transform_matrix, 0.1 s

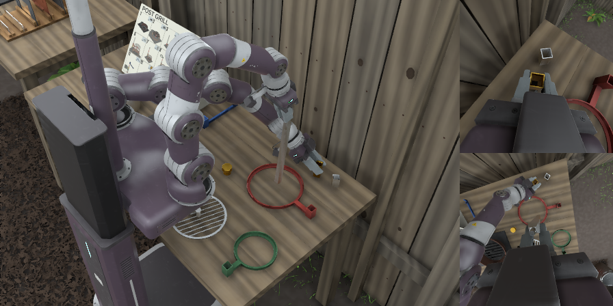R 393 -218 380, 29 -2 -96, -9 -100 -1, 16. L 568 -246 46, 30 -66 -69, -91 -42 0, 27. Base. Camera -490 -964 1427, 46 51 -73, 74 -67 0
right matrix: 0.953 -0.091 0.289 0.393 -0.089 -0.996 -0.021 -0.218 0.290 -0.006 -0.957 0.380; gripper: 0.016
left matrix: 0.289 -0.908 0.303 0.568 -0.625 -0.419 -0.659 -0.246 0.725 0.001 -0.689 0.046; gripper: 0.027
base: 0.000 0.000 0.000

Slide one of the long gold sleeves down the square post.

right matrix: 0.952 -0.091 0.292 0.393 -0.088 -0.996 -0.022 -0.217 0.293 -0.005 -0.956 0.382; gripper: 0.006
left matrix: 0.332 -0.894 0.302 0.566 -0.618 -0.448 -0.646 -0.230 0.713 0.028 -0.701 0.085; gripper: 0.017
